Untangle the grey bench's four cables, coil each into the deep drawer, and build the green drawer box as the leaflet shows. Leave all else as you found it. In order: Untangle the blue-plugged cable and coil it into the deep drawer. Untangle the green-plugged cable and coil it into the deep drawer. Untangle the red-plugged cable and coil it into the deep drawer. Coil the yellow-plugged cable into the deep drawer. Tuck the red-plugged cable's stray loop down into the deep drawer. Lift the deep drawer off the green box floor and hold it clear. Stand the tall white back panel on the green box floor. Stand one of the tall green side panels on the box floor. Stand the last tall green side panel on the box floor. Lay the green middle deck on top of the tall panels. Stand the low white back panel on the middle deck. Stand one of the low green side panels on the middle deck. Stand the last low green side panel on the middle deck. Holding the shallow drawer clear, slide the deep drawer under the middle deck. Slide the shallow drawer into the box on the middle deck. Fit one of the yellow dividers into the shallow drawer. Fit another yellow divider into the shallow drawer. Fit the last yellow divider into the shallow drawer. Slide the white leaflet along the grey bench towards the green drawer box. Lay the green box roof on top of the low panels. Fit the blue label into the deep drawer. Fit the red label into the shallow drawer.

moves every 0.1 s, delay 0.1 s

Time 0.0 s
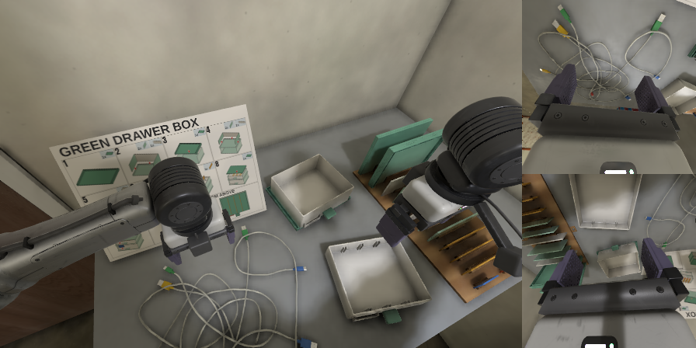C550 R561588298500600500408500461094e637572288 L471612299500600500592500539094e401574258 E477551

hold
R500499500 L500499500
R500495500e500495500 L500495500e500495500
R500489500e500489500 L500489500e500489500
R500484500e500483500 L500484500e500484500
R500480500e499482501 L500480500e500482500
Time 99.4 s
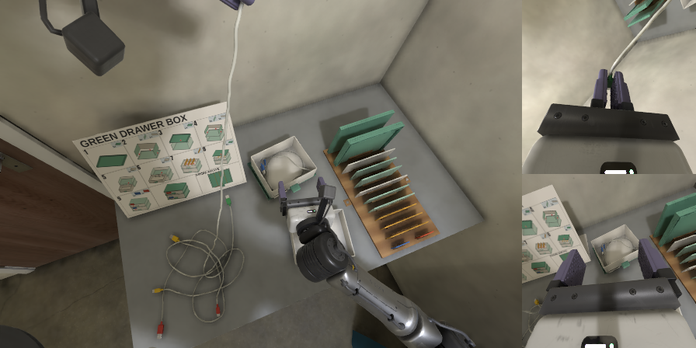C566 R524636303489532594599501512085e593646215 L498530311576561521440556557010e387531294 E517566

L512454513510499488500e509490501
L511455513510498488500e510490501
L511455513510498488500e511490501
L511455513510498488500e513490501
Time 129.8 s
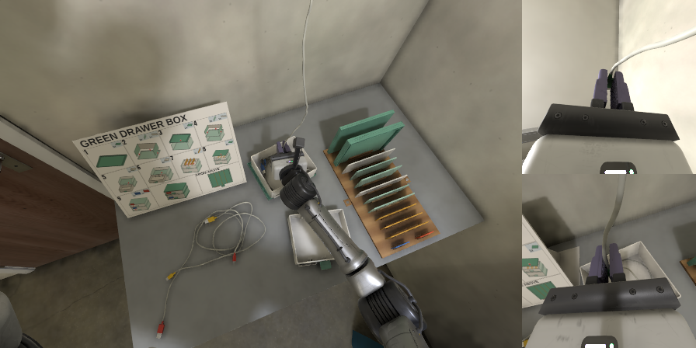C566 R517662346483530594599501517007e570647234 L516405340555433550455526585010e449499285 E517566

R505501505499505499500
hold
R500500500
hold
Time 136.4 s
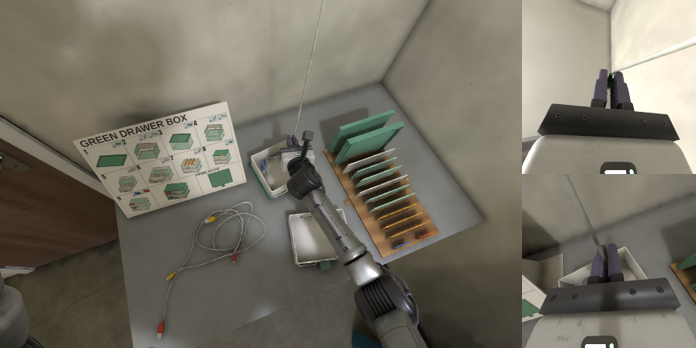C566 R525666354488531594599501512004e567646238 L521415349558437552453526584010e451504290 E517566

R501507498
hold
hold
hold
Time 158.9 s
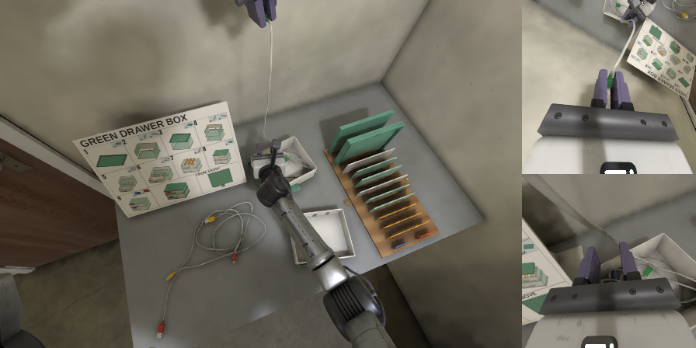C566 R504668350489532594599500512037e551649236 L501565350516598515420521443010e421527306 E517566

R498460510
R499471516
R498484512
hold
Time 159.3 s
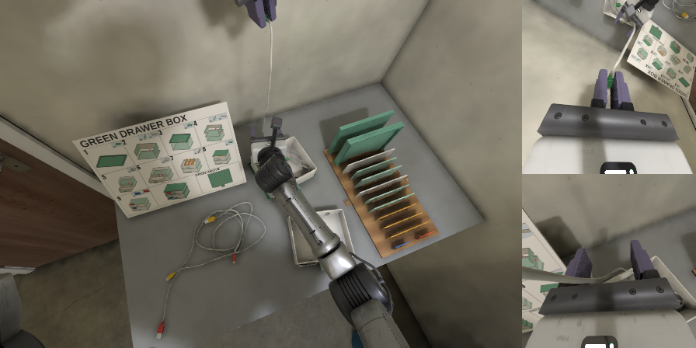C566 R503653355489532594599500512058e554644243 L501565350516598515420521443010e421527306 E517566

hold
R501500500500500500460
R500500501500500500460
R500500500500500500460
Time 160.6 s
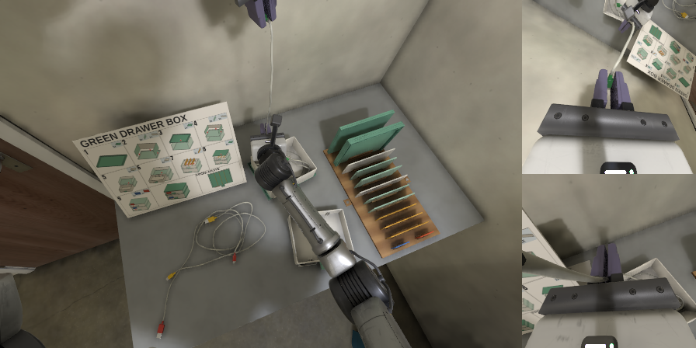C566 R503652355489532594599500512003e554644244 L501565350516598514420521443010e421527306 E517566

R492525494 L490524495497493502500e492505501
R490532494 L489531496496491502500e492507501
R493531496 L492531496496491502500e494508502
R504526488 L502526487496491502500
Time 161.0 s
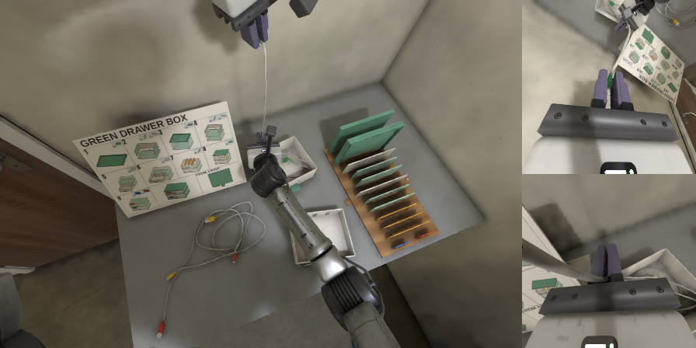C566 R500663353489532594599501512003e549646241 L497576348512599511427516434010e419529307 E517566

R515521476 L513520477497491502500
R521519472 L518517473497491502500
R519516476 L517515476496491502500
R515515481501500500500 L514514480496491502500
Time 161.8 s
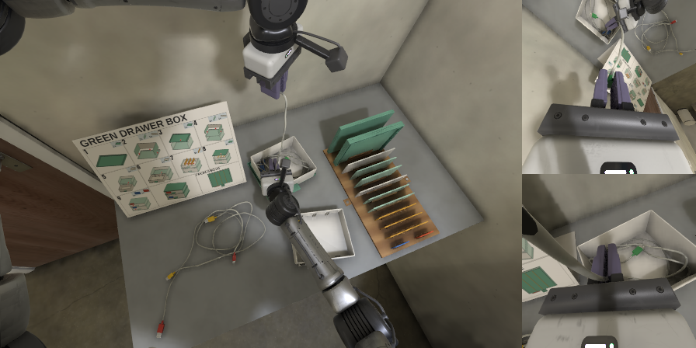C566 R510677338489531594599500512003e557654225 L506590333505600504444506417010e426531309 E517566

L500500500e501496498
hold
hold
hold
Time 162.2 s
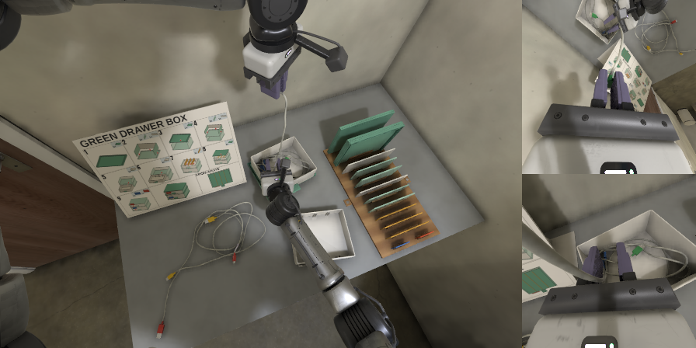C566 R510677338489532594599500512025e557654225 L506589333505600504444506417010e427530309 E517566

R501500498500500500540
R501498488500500500540
R501494477500500500540e506507479
R500482473500500500540 L500500499
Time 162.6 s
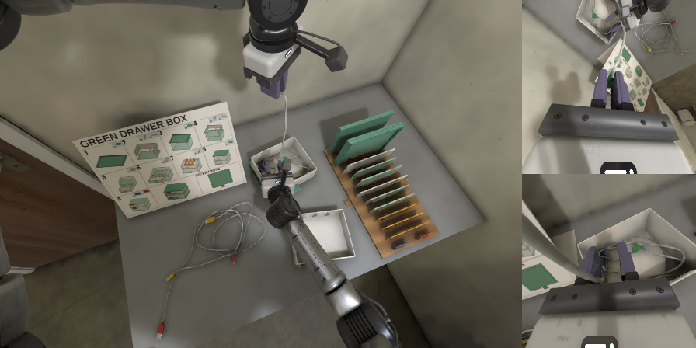C566 R510676335489532594599500512034e558655223 L506589333505600504444506417010e427530309 E517566

R500470477500500500540
R501461488501500500538
R500457498
R499455506
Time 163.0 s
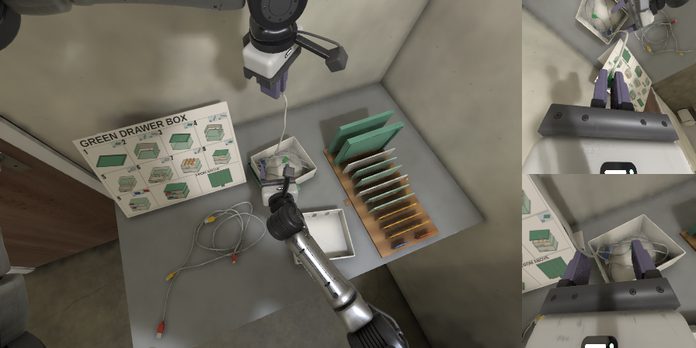C566 R511663327489532594599500512070e564656217 L506589333505600504444506417010e427530309 E517566

R499457511500500500476
R498467515
R497479516e495493518
R499490511
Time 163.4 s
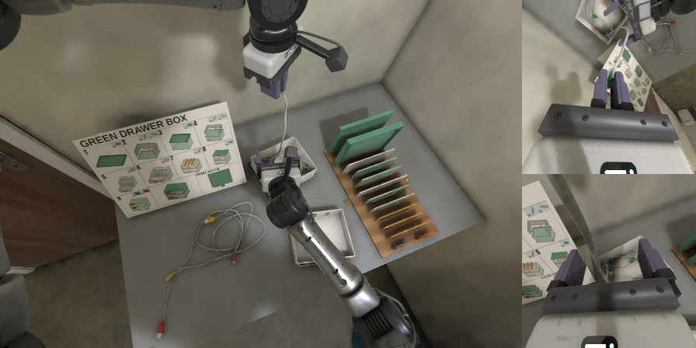C566 R510647332489532594599500512079e567652226 L506589333505600504444506417010e427530309 E517566

R500497503
hold
R500500500500500500460
R500500500500500500460
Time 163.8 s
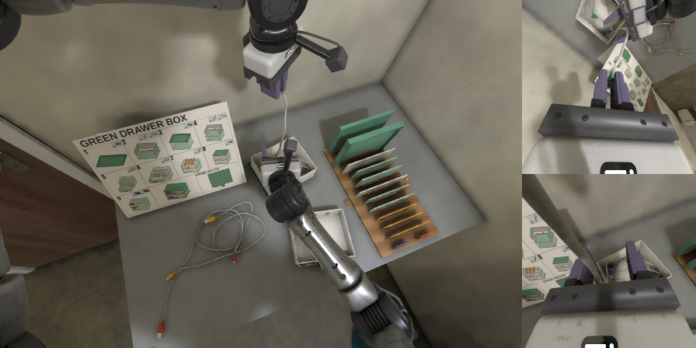C566 R510645333489532594599500512046e566651229 L506589333505600504444506417010e427530309 E517566

R500500500500500500460
R500500500500500500467
hold
hold
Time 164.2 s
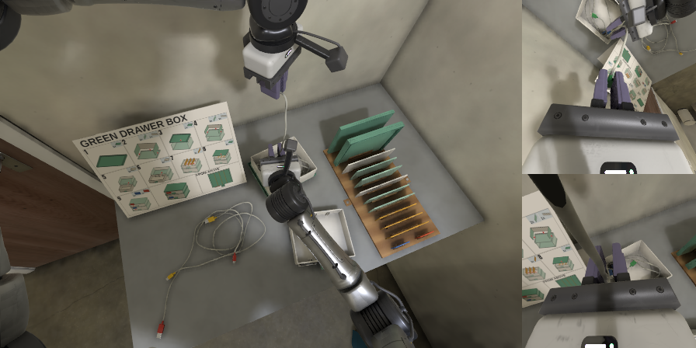C566 R510645333489532594599500512010e566651229 L506589333505600504444506417010e427530309 E517566

hold
hold
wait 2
R502511501 L502511500500496500500
R505522502 L504522500499492501500
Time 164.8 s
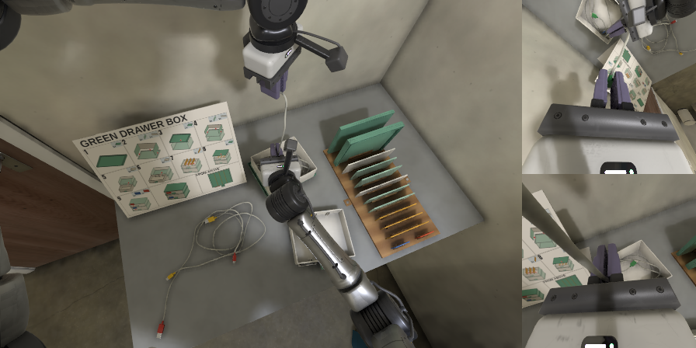C566 R510645333489532594599500512003e566651229 L506589333505600504444506417010e427530309 E517566

R504529499 L502528497499492501500
R502530497 L501528496499492500500
R506528500 L505527500499491500500
R515524507 L514523505499491501500e520509504
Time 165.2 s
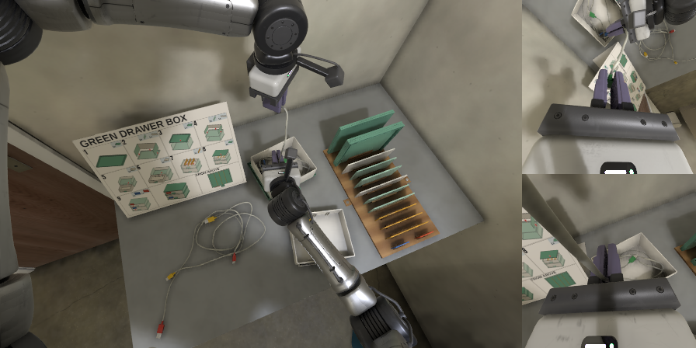C566 R511656333489532594599500512003e565653225 L507600332503600503454504411010e429535311 E517566

R525517515 L523516512499492501500e529507503
R529513519 L527511517499492500500
R528512520 L526512518500492500500
R524515517 L523514515500492501500
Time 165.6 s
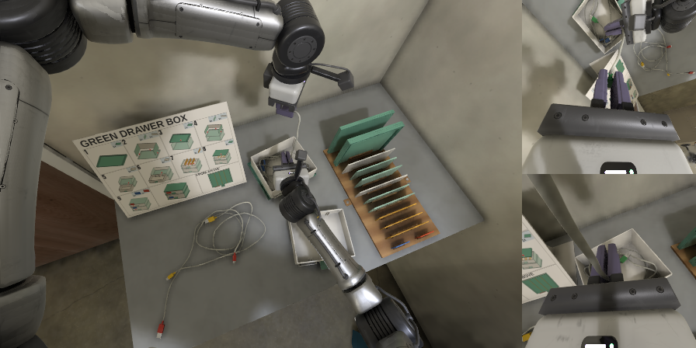C566 R521665339489531594599500512003e569651226 L516608337502600501466502406010e440540313 E517566

R521519515 L520518513499491501500
R520521513 L518521511499491500500
R516520510 L515520508500492500500
R512517507500500500522 L511516506500492501500
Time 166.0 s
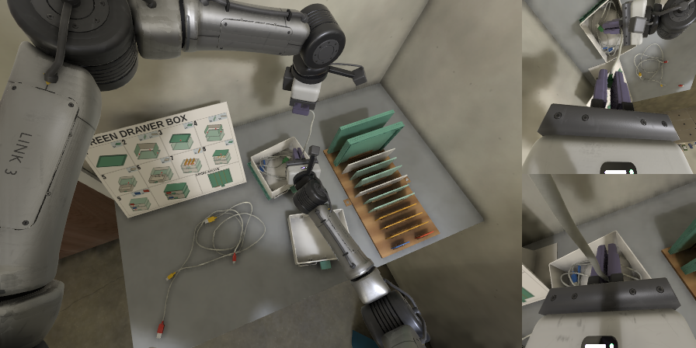C566 R530673346489532594599500512003e571649229 L525616343501600500479500402010e452547313 E517566

R506510504 L506509503
hold
hold
hold
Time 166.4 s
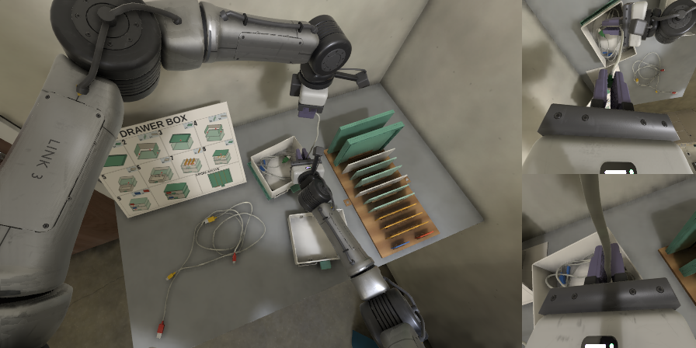C566 R534677348489532594599500512014e570649230 L528621345500600500486500401010e457551313 E517566

hold
R500500497500500500540
R502498484500500500540e505507484
R504493470500500500540e512509472
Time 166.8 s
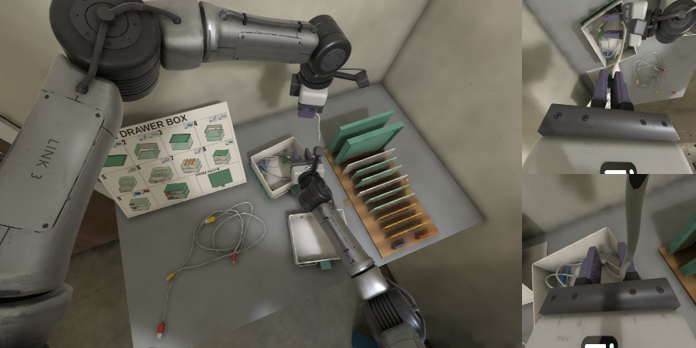C566 R534677348489532594599500512034e571649230 L528621345500600500486500401010e456551313 E517566

R505481467500500500540e522504473
R504466474501500500533e526498483
R502455491
R499453506500500500480
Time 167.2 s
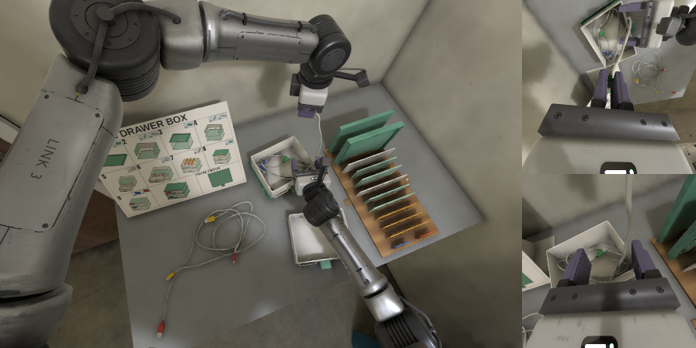C566 R536669335489532594599500512070e579651220 L528621345500600500486500401010e456551313 E517566

R497462518
R497475523
R497489515
R499496505
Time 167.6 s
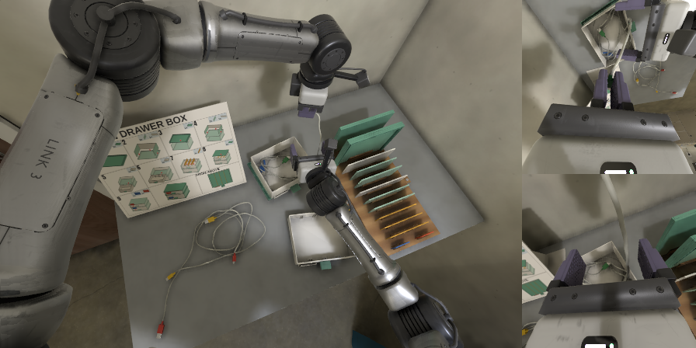C566 R535653341489532594599500512080e584645229 L528620345500600500486500401010e456551313 E517566

hold
R500500500500500500460
R500500500500500500460
R500500500500500500460
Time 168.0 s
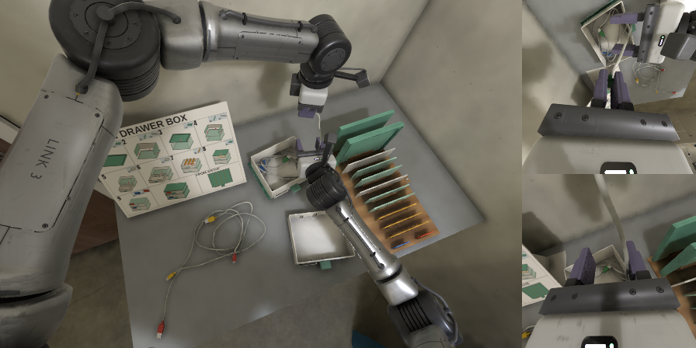C566 R535652342489532594599500512044e584644230 L528620345500600500486500401010e456551313 E517566

R500500500500500500465
R500500500
hold
hold
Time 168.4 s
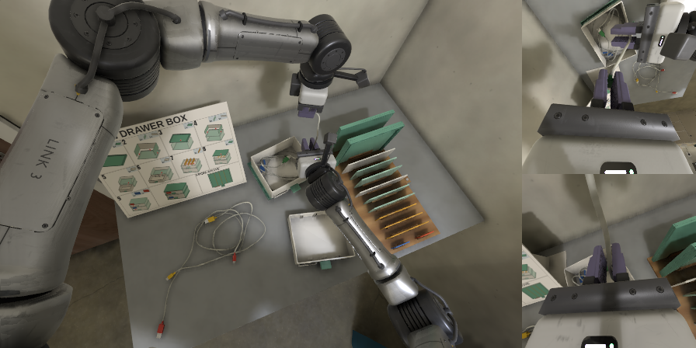C566 R535652342489532594599500512008e584644230 L528620345500600500486500401010e456551313 E517566

hold
hold
hold
R503509506 L503508504500496500500
R506519511 L506518508500493500500e513511499
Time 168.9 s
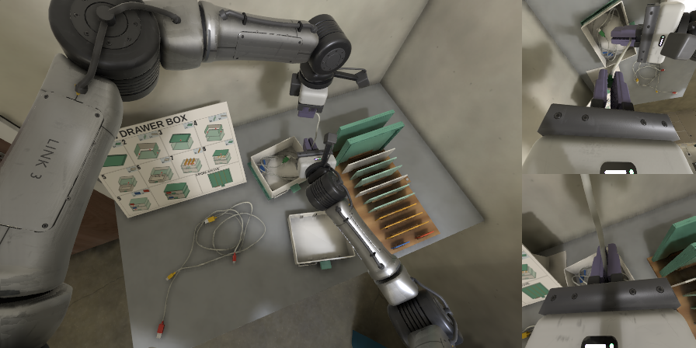C566 R535653342489532594599500512003e584644230 L528621345500600500486500401010e456551313 E517566

R508525510 L508525507500493500500
R507528507 L508527505500493500500
R502528507 L503527505500492500500
R496525511 L497523507500492499500
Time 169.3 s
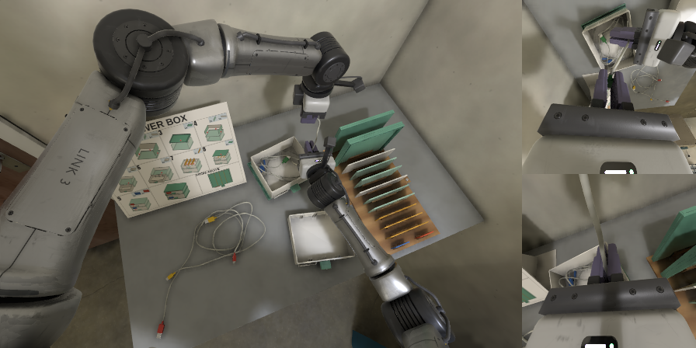C566 R538664347489532594599500512003e581645231 L531632348500600499498499400010e462558313 E517566

R488518519e473504512 L489517515501493500500
R482512524e467500519 L483511522501493500500
R482511524e469497520 L482510521500493500500
R485513520e472496517 L485511517500492500500
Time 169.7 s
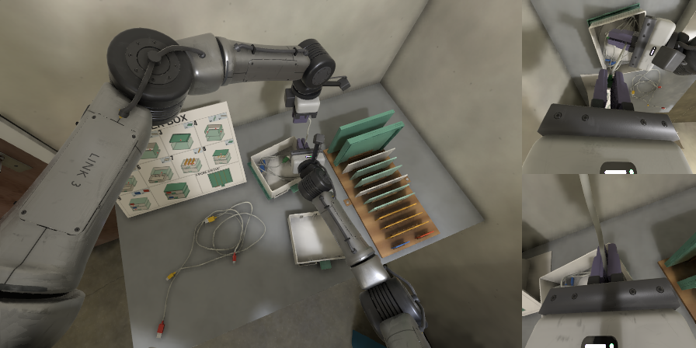C566 R532671355489532594599500512003e570646236 L526639355500600500509500400010e462564313 E517566

R488515514e474497513 L489513511500492500500
R491513510500500500522e477497509 L492511508500493500500
R495508506e486498505 L495507505
Re496500502
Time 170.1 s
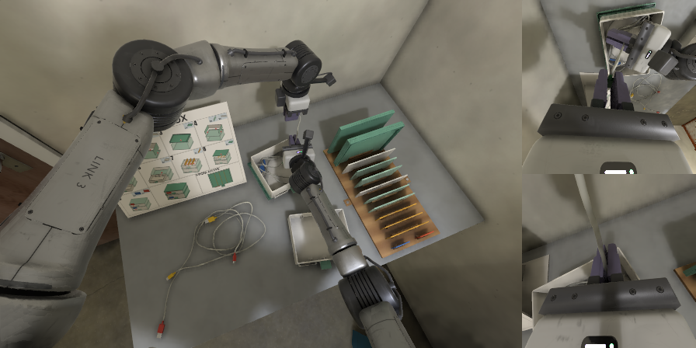C566 R527677361488532594599501512003e558645242 L521644360500600499520499402010e460569314 E517566

hold
hold
hold
hold
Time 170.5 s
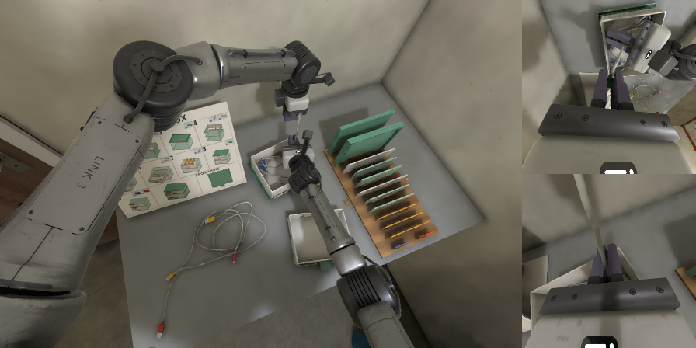C566 R527677361489532594599500512003e557644242 L521644360500600500520500402010e460569314 E517566

hold
hold
hold
R500499498500500500540
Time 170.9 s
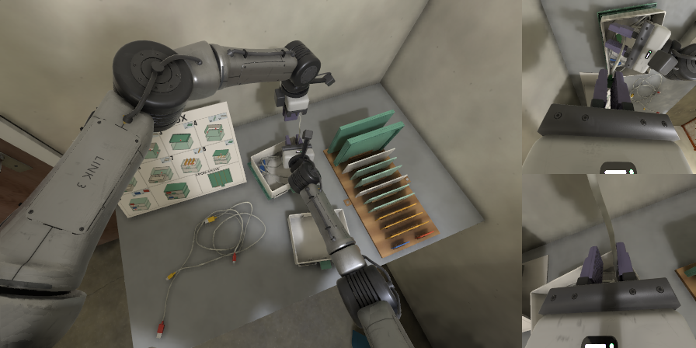C566 R527677361489532594599500512025e557644242 L521644360500600500520500402010e460569314 E517566

R501496490500500500540
R502493480500500500540
R502488469500500500540
R501481462500500500533
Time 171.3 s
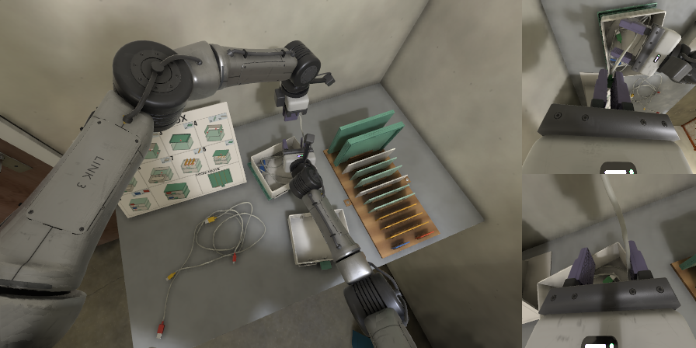C566 R528675355489532594599500512056e562646238 L521644360500600500520500402010e460569314 E517566

R499476460
R498472462 L500502500
R497470463 L500510500
R496469463 L500519499
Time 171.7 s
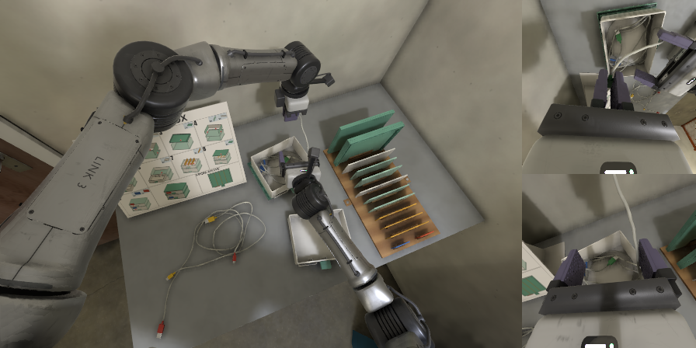C566 R527664338489532594599500512085e573650226 L521645360500600500520500402010e460569314 E517566

R496469462e512504477 L499526498e505514498
R496469463 L499530498501499500500e505516497
R496469463 L499531498e507519497
R497470463 L499530498
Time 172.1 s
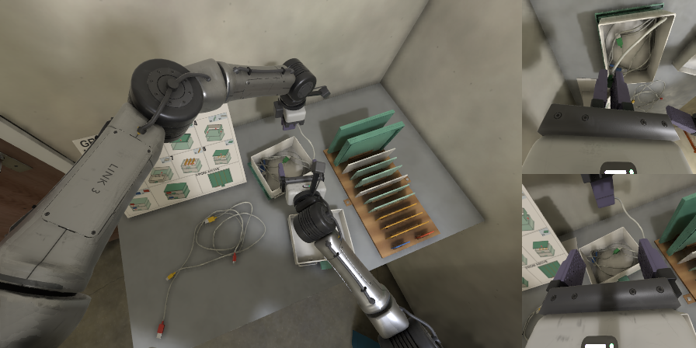C566 R526650321489532594599500512085e580652216 L521656359500600500521500402010e462575313 E517566

R497470465 L500524498
R497473468 L500519499
R498479476 L500510500
R499486484
